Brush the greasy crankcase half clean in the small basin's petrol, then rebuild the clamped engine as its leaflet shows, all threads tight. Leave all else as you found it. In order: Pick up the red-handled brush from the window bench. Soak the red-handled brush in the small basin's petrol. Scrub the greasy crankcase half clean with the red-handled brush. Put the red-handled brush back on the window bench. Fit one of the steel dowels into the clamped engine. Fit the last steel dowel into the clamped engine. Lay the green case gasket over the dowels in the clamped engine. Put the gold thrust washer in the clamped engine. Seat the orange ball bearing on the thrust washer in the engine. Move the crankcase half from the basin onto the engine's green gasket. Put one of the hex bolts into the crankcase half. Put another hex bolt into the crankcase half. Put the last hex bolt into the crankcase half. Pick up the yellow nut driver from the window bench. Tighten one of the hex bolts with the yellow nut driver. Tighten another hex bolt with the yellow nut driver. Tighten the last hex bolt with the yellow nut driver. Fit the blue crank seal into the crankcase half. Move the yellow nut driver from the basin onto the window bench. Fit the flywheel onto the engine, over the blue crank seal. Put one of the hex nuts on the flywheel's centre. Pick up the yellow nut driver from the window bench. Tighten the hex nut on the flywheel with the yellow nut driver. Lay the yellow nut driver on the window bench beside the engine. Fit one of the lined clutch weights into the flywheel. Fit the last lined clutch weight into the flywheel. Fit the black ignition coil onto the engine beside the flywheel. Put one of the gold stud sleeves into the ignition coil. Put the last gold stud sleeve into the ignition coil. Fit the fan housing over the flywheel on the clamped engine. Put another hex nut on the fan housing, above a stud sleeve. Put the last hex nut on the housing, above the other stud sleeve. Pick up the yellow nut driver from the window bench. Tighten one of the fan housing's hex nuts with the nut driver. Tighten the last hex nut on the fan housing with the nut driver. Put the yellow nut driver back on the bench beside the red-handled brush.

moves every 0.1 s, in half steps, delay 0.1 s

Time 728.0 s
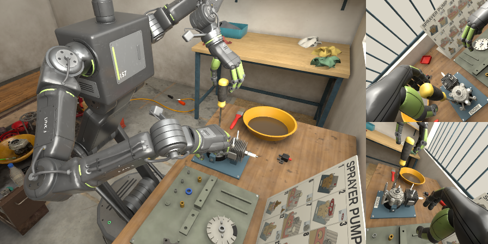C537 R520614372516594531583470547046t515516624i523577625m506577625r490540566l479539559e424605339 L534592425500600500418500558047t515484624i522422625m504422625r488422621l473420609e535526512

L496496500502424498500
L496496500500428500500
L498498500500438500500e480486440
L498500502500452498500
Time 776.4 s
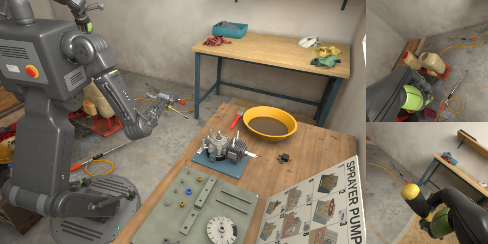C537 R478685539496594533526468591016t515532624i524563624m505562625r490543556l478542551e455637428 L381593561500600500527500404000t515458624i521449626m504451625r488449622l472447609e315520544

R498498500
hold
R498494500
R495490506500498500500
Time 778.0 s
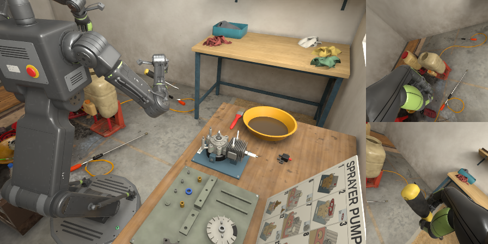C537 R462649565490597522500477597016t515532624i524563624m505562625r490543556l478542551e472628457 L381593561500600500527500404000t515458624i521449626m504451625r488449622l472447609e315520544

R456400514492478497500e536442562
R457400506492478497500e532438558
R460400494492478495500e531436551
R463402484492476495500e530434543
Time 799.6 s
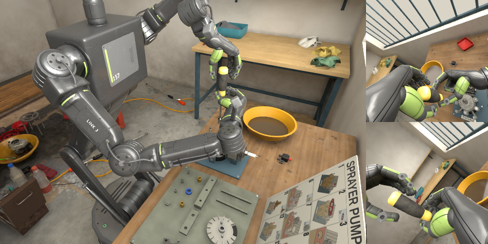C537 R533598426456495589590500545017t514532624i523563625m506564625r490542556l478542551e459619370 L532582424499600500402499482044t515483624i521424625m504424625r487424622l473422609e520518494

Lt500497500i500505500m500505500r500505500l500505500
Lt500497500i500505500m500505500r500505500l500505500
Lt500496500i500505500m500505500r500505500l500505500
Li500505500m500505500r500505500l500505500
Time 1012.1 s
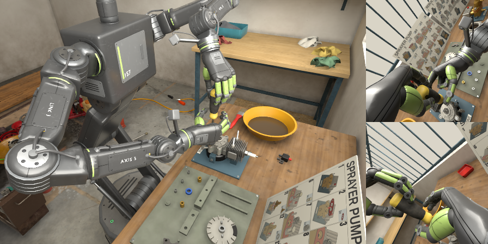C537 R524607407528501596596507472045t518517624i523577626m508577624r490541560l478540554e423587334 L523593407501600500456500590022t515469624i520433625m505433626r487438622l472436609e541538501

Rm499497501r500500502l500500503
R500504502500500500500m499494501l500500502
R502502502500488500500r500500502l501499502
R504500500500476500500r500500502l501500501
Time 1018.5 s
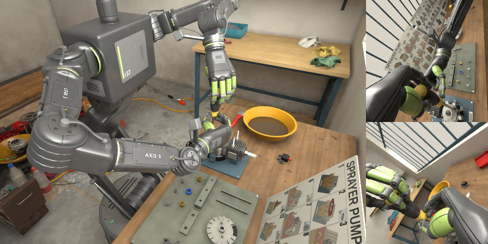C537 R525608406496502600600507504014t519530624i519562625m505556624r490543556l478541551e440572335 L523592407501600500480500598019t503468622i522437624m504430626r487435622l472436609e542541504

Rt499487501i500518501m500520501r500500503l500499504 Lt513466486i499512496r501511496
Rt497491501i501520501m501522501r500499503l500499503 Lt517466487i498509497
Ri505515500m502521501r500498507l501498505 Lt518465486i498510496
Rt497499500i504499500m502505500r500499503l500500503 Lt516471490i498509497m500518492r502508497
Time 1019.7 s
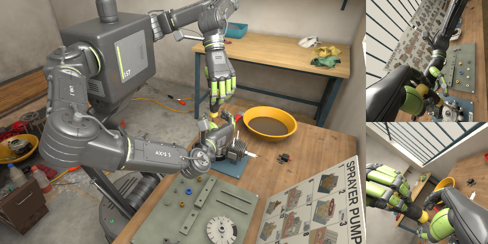C537 R525607406481502598598507519045t515517624i523577626m507576625r490541565l479540559e446571336 L523592407501600500480500598021t513468623i522434625m504431626r488441621l472436609e542542504

R502498504500482500500
hold
Lt508465483i498522491r500501500
hold
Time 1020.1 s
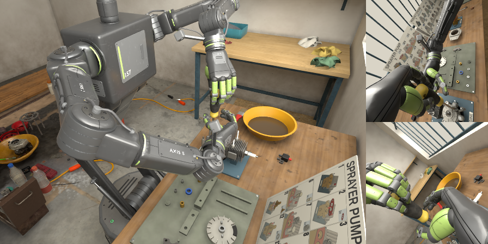C537 R525608407470502595595507530045t515517624i523577626m507576625r490540566l479539560e453570339 L523592407500600500480500598021t513468623i522434625m504431626r488441621l472436609e542542504

hold
R501496506 Lm501519491r500497501
R501496510
R499496510 Li498522492m501518492r500499500
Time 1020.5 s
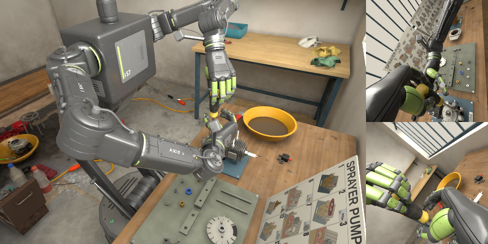C537 R525607407470502595595507530045t515517624i523577626m507576625r490540566l479539560e453570339 L523592407501600500480500598021t516468623i522433625m504432625r488440621l472436609e542542504

Lt504465484r500503499
hold
hold
Lr500499500
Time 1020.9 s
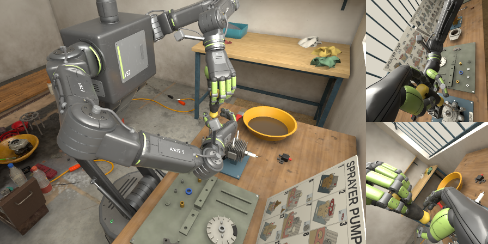C537 R525607408470502595595507530045t515517624i523577626m507576625r490540566l479539560e453570340 L523592407501600500480500598021t517468623i522433625m504432625r488442621l472436609e542542504

hold
R500498500
Lr500501500
hold
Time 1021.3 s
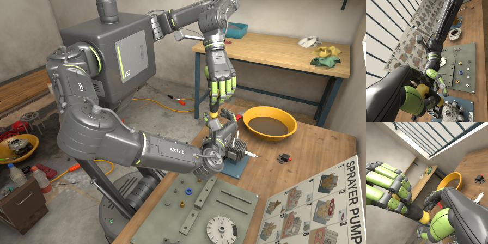C537 R525607408470502595595507529045t515517624i523577626m507576625r490540566l479539560e453570340 L523592407500600500480500598021t517468623i522433625m504432625r487441621l472436609e542542504

hold
R498496502 L498496502
R498492502 L498492502r500499500
R498488502 L500488502
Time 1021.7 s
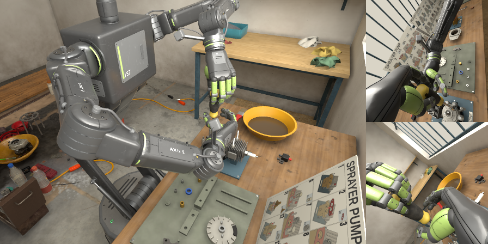C537 R525607407470502595595507530045t515517624i523577626m507576625r490540566l479539560e453569340 L523592407500600500480500598021t517468624i522433625m504432625r487442621l472436609e542542504

R498488502 L500484504500498500500
R500488502 L498484504500486500500r500501500e492480497
R500488502 L498486502500474500500e489472491
R498490504 L498492500500468500500
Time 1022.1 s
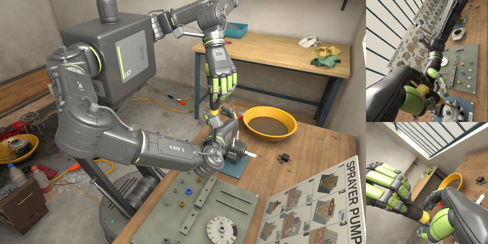C537 R526605407470502595595507530045t515517624i523577626m507576625r490540566l479539560e452568339 L523590407500600500473500596021t517468624i522433625m504432625r487441621l472436609e541539504

L498494500500464498500r500499500
L500496502500464498500
L500498502500464500500
L500498502500468500500t503465483r500501500
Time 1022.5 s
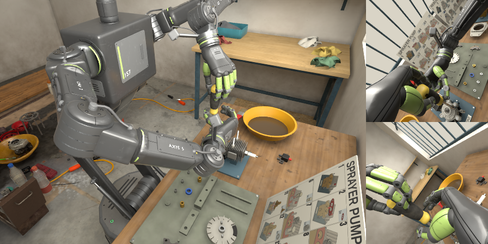C537 R525604408470502595595507530045t515517624i523577626m507576625r490540566l479539560e452568339 L523589406500600500448500586021t517468624i522433625m504432625r487441621l472436609e539534500

L498498502500474500500
L498496504500484498500
Lr500499500
hold
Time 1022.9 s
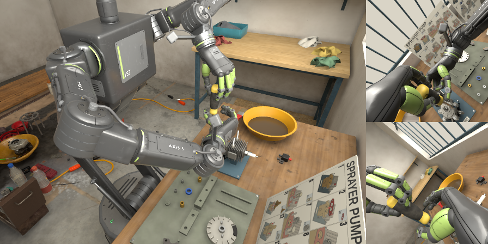C537 R525604407470502595595507530045t515517624i523577626m507576625r490540566l479539560e452568339 L523589406501600500435500576021t516468624i522433625m504432625r487442621l472436609e537531497

hold
L500498502m501518491r500501500
hold
R496496504
R493496505 Li498522492r500499500
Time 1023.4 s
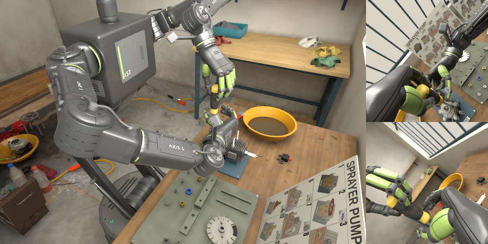C537 R525604408470502595595507530045t515517624i523577626m507576625r490540566l479539560e452568339 L523589406501600500435500576021t516468624i522434625m504432625r487442621l472436609e537531496

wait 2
Lr500501500
hold
Rt500505500i500495500m500495500
Lr500499500
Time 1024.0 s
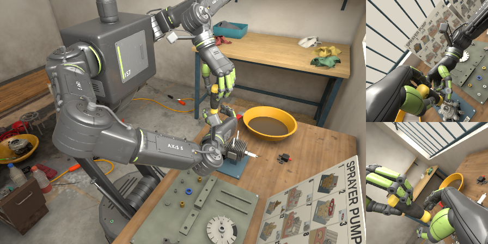C537 R525604408470502595595507530044t515517624i523577626m507576625r490540566l479539560e452567339 L523589406501600500435500576021t516469624i522434625m504432625r487442621l472436609e537531496

Rt500505500i500495500m500495500
Rt500504500i500494500m500495500
Rt500504500i501494500m500495500 Lr500501500
Rt500504500i500494500m500495500
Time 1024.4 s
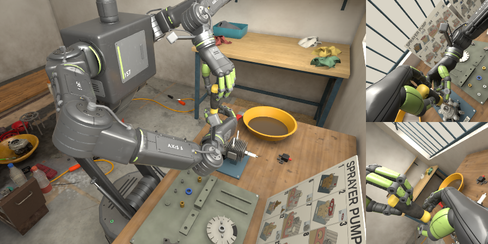C537 R525604408470502595595507530030t515523624i523569626m507569625r490540566l479539560e452567339 L523589406501600500435500576021t516469624i522434625m504432625r487441621l472436609e537531496

Rt500504500i500494500m500495500
Rt500505500i500494500m500495500 Lm501517492r500499500
Rt500504499i500497499m500498499
Rt501515495i499493497m499494497r500501498l500500498
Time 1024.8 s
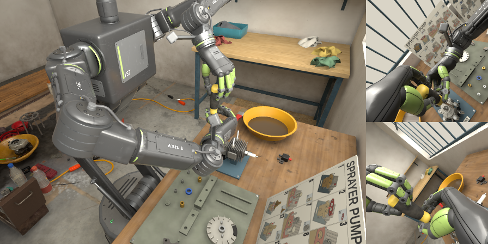C537 R525604408470502595595507529023t515526625i524564626m507564626r490540566l479539560e452567339 L523589406501600500435500576021t516469624i522434625m504432625r487441621l472436609e537531496

Rt502525491i498488495m499489495r500500497l501500497 Li498523491r500501500
Rt502528490i498486495m499488495r500500497
Ri498485495m500487495r500500497l501501497
Rr500500497 Lr500499500
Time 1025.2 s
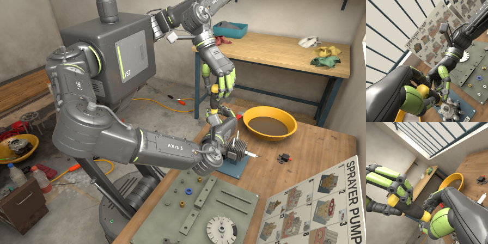C537 R525604408470502595595507529020t515529624i524563625m506564625r490540563l479539557e452567339 L523589406501600500435500576021t517469624i522434625m504433625r487442621l472436609e537531496

Rr500500497l500500498
Rr500500497l500500498
Lr500501500
Rr500501498l500501498 Lt501472489i499517494m501513495
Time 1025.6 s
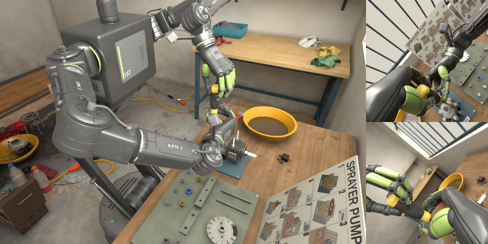C537 R525604408470502595595507529019t515529624i525563625m507564625r491540559l479540554e452567339 L523589406501600500435500576021t517469624i522434625m504433625r487441621l472436609e537531496

Lt500490497i499506498m500505498r500501500
Lt500501500i500499500m500499500r500498500l500499500
Rt503526491r499501498l500501499 Lt500503500i500497500m500497500r500495500l500496500
Lt499504500i500496500m500495500r500494500l500494500
Lt498517500i499486500m500486500r500484501l500486500
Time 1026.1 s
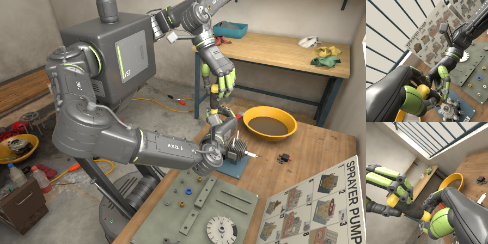C537 R525604408470502595595507529019t515529624i525563625m507564625r490541557l479541552e452567339 L523589406501600500435500576025t518471624i522431625m504431625r487439621l472434609e537531496

Rr500502499 Li499486500m500488500r500485501l500487500
Lt498510500i499494500m500495500r500488500l500490499
Lt499502500i500501500m500501500
Li500503500
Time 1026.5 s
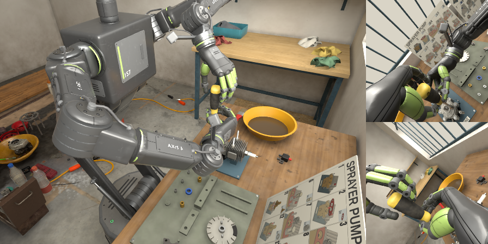C537 R525604408470502595595507530019t515529624i525563625m507564625r490543556l478541551e452567339 L523589406501600500435500576054t516487624i521418625m504419625r487423622l472419609e537531496

Lr500499500
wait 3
L498498504500498500500
L498498504500484500500
L500498502500470500500e486482478
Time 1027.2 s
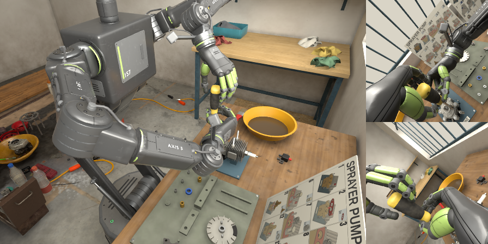C537 R525604408470502595595507530019t515529624i525563625m507564625r490543556l478541551e452567339 L523589406501600500435500576051t515486624i521421625m504420625r487421621l472418609e537531496

L500498500500464500500
L498498502500464500500
L498498502500464500500
Rt505526490 L500498502500466498500
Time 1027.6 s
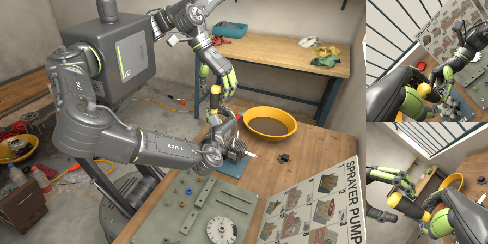C537 R525604408470502595595507530019t515529624i525563625m507564625r490543556l478541551e452568339 L523589406500600500418500557051t515486624i521421625m504420625r487421621l472418609e534528491

L500498504500474498500
L500498504500484500500
L500498504500492500500
hold
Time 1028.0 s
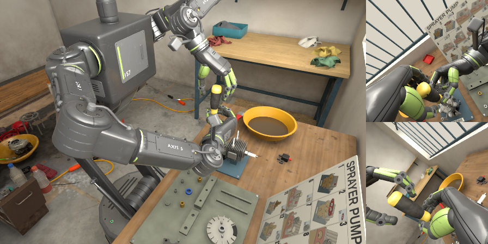C537 R525604408470502595595507530019t516529624i525563625m507564625r490543556l478541551e452568339 L523589406500600500408500539051t515486624i521421625m504420625r487421621l472418609e531526486

Rt503525491i496484494
hold
L500498502502500500500t500495500i500505500m500505500r500505500l500507500
L502500498510500505500
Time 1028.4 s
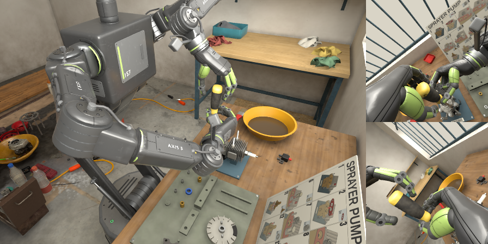C537 R525604408470502595595507530019t516529624i523563625m507564625r490543556l478541551e452568339 L523589406500600500408500538051t515486624i521421625m504420625r487421621l472418609e531526486

L507500495515502508500t500495500i500505500m500505500r500505500l500507500
L504500496512502505500t500496500i500505500m500504500r500505500l500506500
Lt499496500i500505500m500504500r500505500l500506500
Lt499496500i500504500m500504500r500505500l500505500
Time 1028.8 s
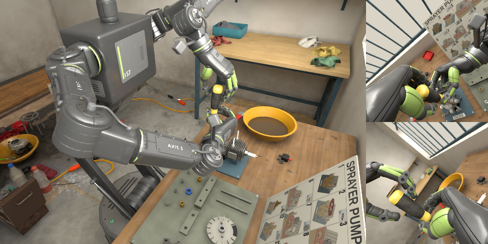C537 R525604408470502595595507530019t516529624i523563625m507564625r490543556l478541551e452568339 L524589405497600509408493539039t516480624i521427625m504427625r487427621l472427609e531527483

Lt500496500i500504500m500504500r500505500l500505500
Lt500496500i500505500m500504500r500504500l501505500
Lt500496500i500505500m500504500r500504500l501505500
Lt500495500i500499500m500505500r500505500l500504500
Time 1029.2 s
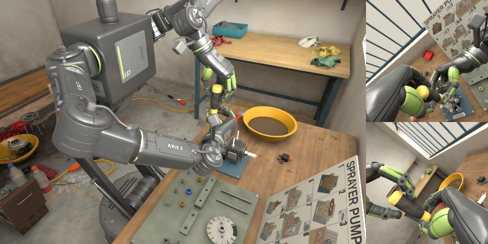C537 R525604408470502595595507530019t516529624i523563625m507564625r490543556l478541551e452568339 L524589406497600509408493539029t515476624i521432625m504432625r487433621l472434609e530527483

Lt500499500i500501500m500499500
Lt501490497i500507498m500502499l500500501
Lt501482494i500512497m500505498l500499500
Lt501481494m501506498
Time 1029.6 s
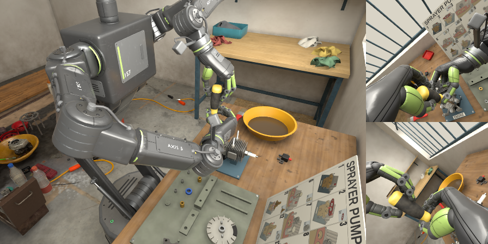C537 R525604408470502595595507530019t516529624i523563625m507564625r490543556l478541551e452568339 L524589405497600509408493539025t515473624i521433625m504432625r487438621l472437609e530527483

Lt501483495i499512497m501507498r500501500
Lm501508498l500501500
hold
hold
Rt501519494i499488496m499490496
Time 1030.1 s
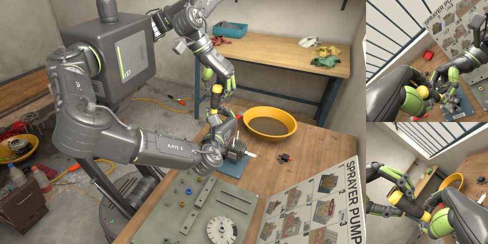C537 R525604408470502595595507530019t516529624i523563625m507564625r490543556l478541551e452567339 L524589405497600509408494539023t515471624i522434625m504433625r487439621l472438609e530527483

Rt500507499i500496499m500497499
Rt500499500i500501500m500501500
Rt500497500i499503500m500503500
Rt500496500i499505500m500505500
Rt500487500i500514500m500514500r500498504l500499502
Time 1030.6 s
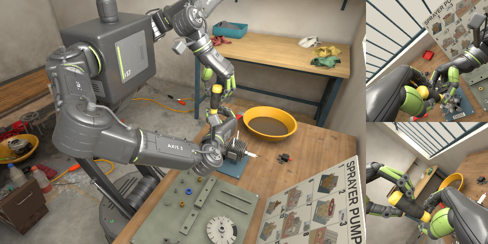C537 R525604408470502595595507530024t516526624i523565626m506565625r490543556l478541551e452567339 L524589405497600509408494539023t515471624i522435625m504433626r487439621l472438609e530527483

Ri501512500m500512500l500498505
Rt499493500m500507500r500498506l500499504
hold
Rr500500504l501500502
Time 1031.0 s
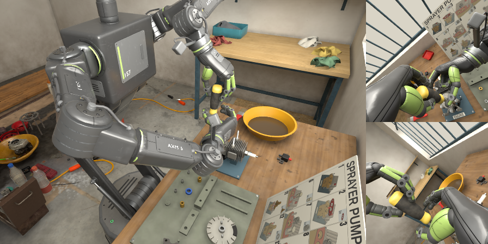C537 R525604408470502595595507530049t515515624i524578626m507578625r490541560l478540555e452567339 L524589405497600509408493539023t515471624i522435625m504433626r487439621l472438609e530527483

Rt500501500r500500502
Rr500500502l500500502
Rr500500502l500500502
hold
R500498500
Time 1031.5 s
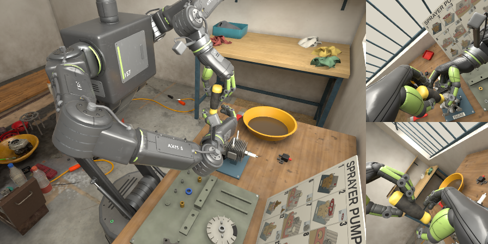C537 R525604408470502595595507530048t515515624i524579626m507578625r490541565l478540558e452567339 L524589405497600509408493539023t515471624i522435625m504433626r487439621l472438609e531527483

R503496486l501499501
R507496471
R512498463r500499500
R512498463
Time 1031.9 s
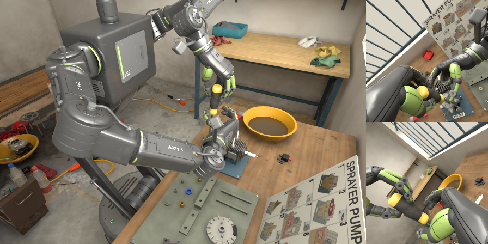C537 R526604404470502595595507530048t515515624i524579626m507578625r490541566l479539560e452567339 L524589406497600509408493539023t515471624i522435625m504433626r487439621l472438609e531527483

R512496465
R509496469
R506498483 Lm500508497
hold
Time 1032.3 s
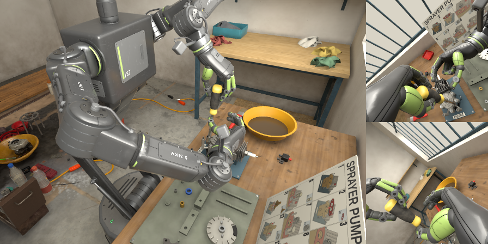C537 R529603396470502595595507530048t515515624i524579626m507578625r490540566l479539560e453568340 L524589405497600509408493539023t515471624i522435625m504433626r487439621l472438609e531527483

hold
hold
hold
hold
R500496502500502498500
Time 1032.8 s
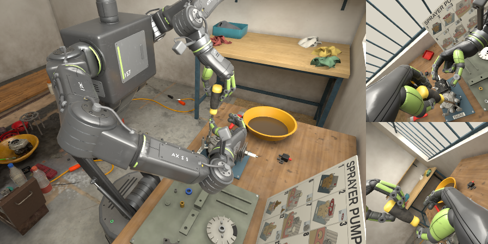C537 R529604395470502595595507530048t515515624i524579626m507578625r490540566l479539560e453568340 L524589405497600509408493539022t515471624i521435625m504433625r487439621l472438609e531527483

R508494505501504494500
R517492508501508490500e510500505
R527488509503514486500
R535484508504518482500
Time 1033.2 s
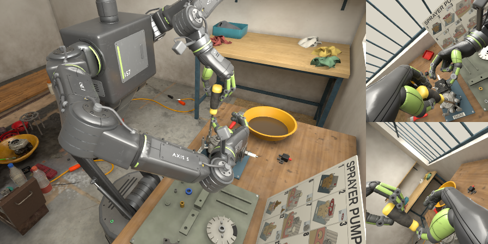C537 R532602395475502597597501525048t515515624i524579626m507578625r490540566l479539560e454569340 L524589405497600509408494539022t515471624i521435625m504433625r487439621l472438609e531527483

R542482506502522478500
R550478505502528476500e508514505
R556478504502534476500e508512505
R560480500500538478500e508518505
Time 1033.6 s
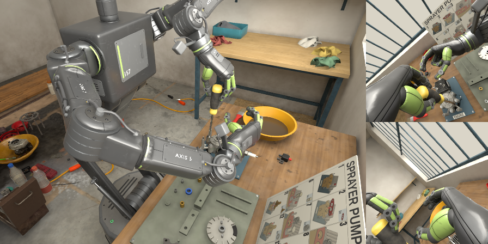C537 R543598396494502600599484506048t515515624i524579626m507578625r490540566l479539560e455571341 L524589405497600509408494539022t515471624i521435625m504433625r487439621l472438609e531526482

R563484494498542480500e506524505
R566486489496544483500
R564498486493544491500
R560504482490544497500e503530506
